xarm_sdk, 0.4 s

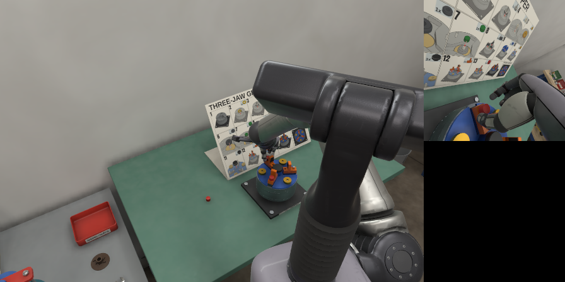R 590 -175 991, 1 -4 -100, 71 -70 3, 18, tips 12 18 104, 12 61 106, 6 36 62, -8 34 55. Base. Camera -132 173 1721, 75 -16 -64, -25 -97 -5
arm.set_servo_cartesian([590.1, -175.0, 990.7, 178.3, 1.2, 45.3])
arm.set_gripper_position(188)
arm.move_thumb(12.4, 18.0, 104.5)
arm.move_index(12.3, 60.6, 105.8)
arm.move_middle(5.7, 36.2, 61.7)
arm.move_ring(-8.2, 34.0, 55.3)
base.move(0.0, 0.0, 0.0)

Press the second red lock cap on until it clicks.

arm.set_servo_cartesian([598.5, -192.8, 998.5, 180.1, 0.3, 45.3])
arm.move_thumb(12.5, 18.1, 104.5)
arm.move_index(12.3, 60.5, 105.7)
arm.move_middle(5.6, 36.4, 61.8)
arm.move_ring(-8.2, 34.0, 55.4)
base.move(0.0, 0.1, 0.0)
